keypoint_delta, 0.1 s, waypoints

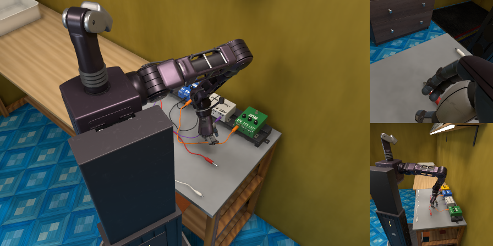R 133 1035 875, 44 89 8, -18 18 -97, 20, tips 13 23 104, 20 55 105, 6 55 105, -8 34 54, -18 33 50. Base. Camera 1136, 0 73 68, 100 0 0

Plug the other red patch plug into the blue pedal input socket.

R491509499484516460456508459t499498500i500500500m500500500r500500501l501500499 B500500500
